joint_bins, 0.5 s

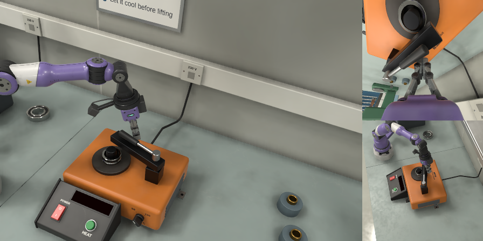R joints 11 37 56 1 74 -2, 448 -89 185, 22 -5 -97, 18 98 -1, 0. Camera 228 -718 777, 39 68 -62, 91 -40 12

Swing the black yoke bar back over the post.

135 128 125 127 153 123 0
